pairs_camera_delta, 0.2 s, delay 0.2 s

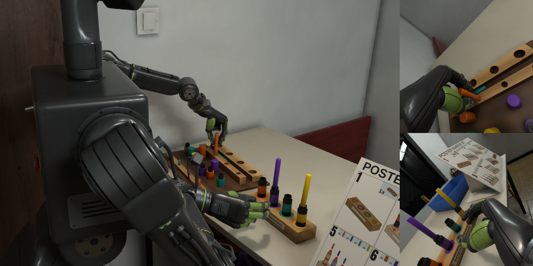R 151 182 1099, 76 7 65, 61 30 -74, 32, tips 15 23 124, 23 70 126, 6 71 126, -10 40 66, -21 39 60. L 57 27 1493, -1 93 36, -89 15 -43, 7, tips 15 -35 124, 24 -58 125, 6 -57 125, -10 -40 65, -22 -39 59. Base. Camera 1405, 2 -93 -36

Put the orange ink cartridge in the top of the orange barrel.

R: position x=+0 y=+0 z=+0 grip=+1 thumb thumb_x=+0 thumb_y=+0 thumb_z=+0 middle middle_x=+0 middle_y=+0 middle_z=+0 ring ring_x=+0 ring_y=+0 ring_z=+0 little little_x=+0 little_y=+0 little_z=+0 | L: position x=+16 y=-49 z=-62 rotation rx=+0.0 ry=-2.2 rz=-0.9 grip=-7 thumb thumb_x=+1 thumb_y=-12 thumb_z=-3 index index_x=-1 index_y=+6 index_z=-2 middle middle_x=+0 middle_y=+5 middle_z=-2 ring ring_x=+0 ring_y=+0 ring_z=-5 little little_x=+1 little_y=-1 little_z=-4 | base forward=+0 left=+0 turn_left=+0.0
